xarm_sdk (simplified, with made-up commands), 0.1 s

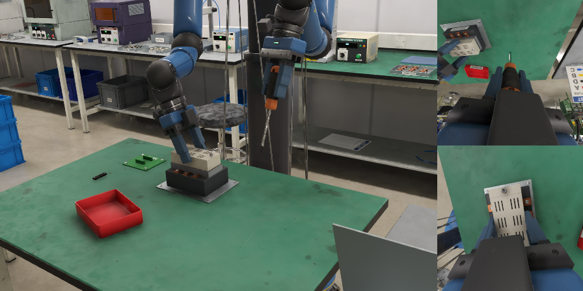R 572 -90 91, 15 38 -91, 93 -37 0, 56. L 603 127 271, 32 -19 -93, 63 77 6, 31. Base. Camera 1668 281 560, -90 -25 -36, -25 97 -5
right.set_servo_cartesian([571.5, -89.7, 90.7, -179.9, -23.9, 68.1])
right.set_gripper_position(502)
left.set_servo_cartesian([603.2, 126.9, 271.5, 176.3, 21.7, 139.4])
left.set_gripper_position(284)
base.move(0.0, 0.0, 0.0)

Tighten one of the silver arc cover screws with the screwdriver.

right.set_servo_cartesian([571.2, -89.8, 90.1, -179.9, -23.9, 68.1])
right.set_gripper_position(396)
left.set_servo_cartesian([603.1, 126.8, 271.8, 176.3, 21.7, 139.4])
left.set_gripper_position(3)
base.move(0.1, 0.0, 0.0)
